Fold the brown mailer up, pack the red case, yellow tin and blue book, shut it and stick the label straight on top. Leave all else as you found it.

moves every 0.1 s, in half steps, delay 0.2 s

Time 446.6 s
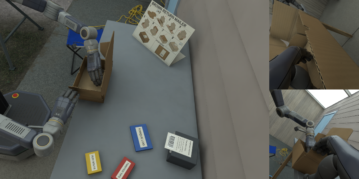C550 R456689372515566573513425565066t515506624i521588625m504587625r488587622l472590609e378672338 L483706427545589492511504599089t508506624i517402625m504402625r488402622l472401605e410666508

R524494514
R526494515500502500500
R525494517500506500500i499499500m500501501
R522496522502508500500
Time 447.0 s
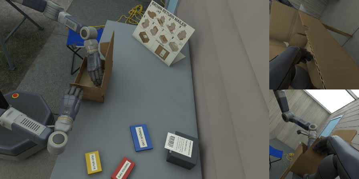C550 R460687375505566575504425566065t515506624i521587625m504586625r488587622l472590609e389663341 L483706427545589492511504599089t508506624i516402625m504402625r488402622l472401605e410666508

R521498528502508500500
R517496531
R512496533i500501500m500500499
R508500534498500500500e500504502
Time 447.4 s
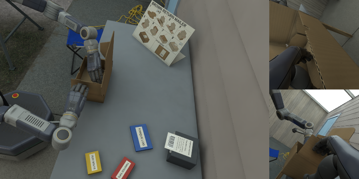C550 R465685380509565575507424565065t515506624i521586625m504587626r488587622l472590609e391663343 L483706427545589492511504599089t508506624i516402625m504402625r488402622l472401605e410666508

R506502534496500501500e498504502
R505506531494500501500i500503500
R504510533490500500500
R504516533484500501500i500505500
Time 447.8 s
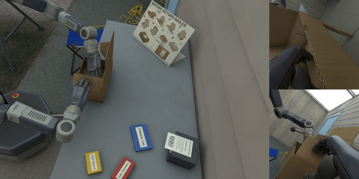C550 R467685386509566574508425566064t515506624i521584625m504587625r488587622l472590609e391664344 L483706427545589492511504599089t508506624i516402625m504402625r488402622l472401605e410666508

R504520533477500502500
R503526527469502505500i500501500m500501501
R502530521465502504500i500499500
R502532513471500503500i500498500
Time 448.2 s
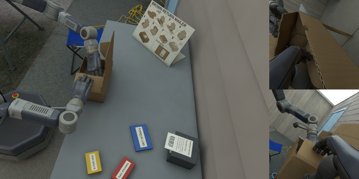C550 R468688393508574566508433574066t515506624i521589625m504586624r488587622l472590609e391665345 L483706427545589492511504599089t508506624i516402625m504402625r488402622l472401605e410666508

R503532507477500504500
R502520502487500502500
hold
R500502500
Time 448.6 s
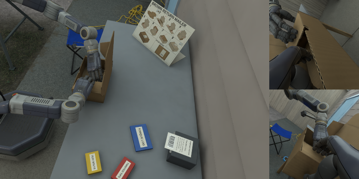C550 R469695395506587549510451587066t515506624i521587625m504588625r488587622l472590609e391665345 L483706427545589492511504599089t508506624i516402625m504402625r488402622l472401605e410666508

hold
R500502500498500500500t500505500r500496500l500497500
R502504502494498501500t500506500r500495500l500496500
R501506504491498503500t500506500r500495500l500496500
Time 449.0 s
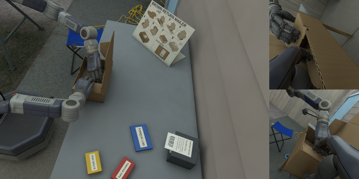C550 R469696395506588547510452587066t515506624i521587625m504587625r488587622l472589609e391665345 L483706427545589492511504599089t508506624i516401625m504402625r488402622l472401605e410666508

R501508504487500502500t500505500r500495500l500496500
R500508500486500501500t500505500r500501500l500495500
R500508498486500501500r500501500e505486493
R500510498486500501500t500504500l500496500
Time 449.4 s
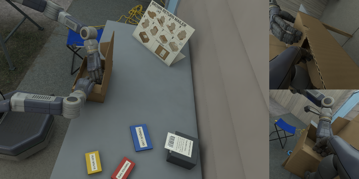C550 R469697395505591541510459591059t515513624i521587625m504587625r488582621l473584609e392664345 L483706427545589492511504599089t508506624i516401625m504402625r488402622l472401605e410666508

R500508498486500501500t500503500l500496500
R500508498485500503500t500503500l500496500
R500510498485500503500t500503500l500496500
R500510498484500501500l500496500
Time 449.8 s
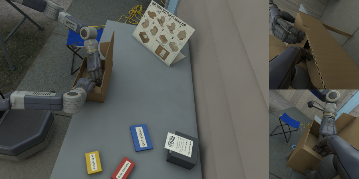C550 R469698395504595532510467594055t515517624i521587625m504587625r488583621l473579609e392661343 L483706427545589492511504599089t508506624i516401625m504402625r488402622l472401605e410666508

R500508498484500501500t500503500l500496500
R501508496486500501500l500496500
R501508496487500502500t500502500l500501500
R499508496487500504500t500502500
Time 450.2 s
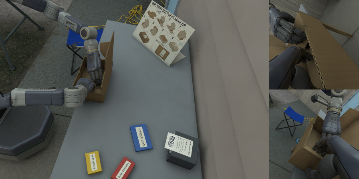C550 R469699394503598520510480597052t515520624i521587625m504587625r488584621l473574609e393659343 L483706427545589492511504599089t508506624i516401625m504402625r488402622l472401605e410666508

R499506494485500503500t500502500
R501506496487500502500
R501506496487500502500t499502500
R499504496487500502500
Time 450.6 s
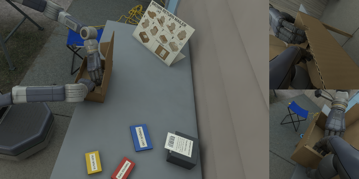C550 R468700393502599512511488599050t516522624i521587625m504587625r488584621l473576609e395657343 L483706427545589492511504599089t508505624i516401625m504402625r488402622l472401605e410666508

R499504496487500502500t500502500
R499504496491500503500t501504499i500496500m500498500r500499500l500508500
R499504496500500502500
R501502492508500499500t500504499i500495500m500497500l500505500
